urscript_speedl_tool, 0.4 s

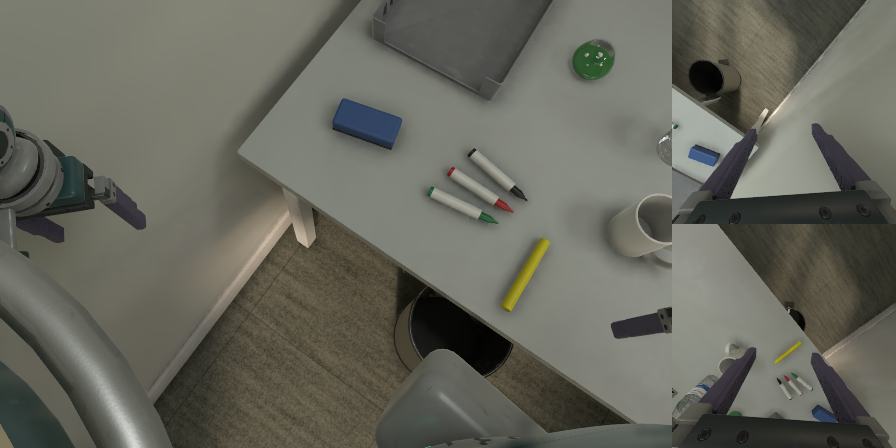R 347 575 60, 0 100 0, -99 0 -17, 80. L -267 570 165, 0 100 0, -99 0 -17, 80. Camera 1605, 0 96 28, 100 0 0

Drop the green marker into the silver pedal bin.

speedl(in_tool([-0.072, 0.049, 0.012, 0.00, 0.00, -0.33]), a=5) # right
rq_move(151) # right
speedl(in_tool([0.000, 0.000, 0.000, 0.00, 0.00, 0.00]), a=5) # left
rq_move(0) # left
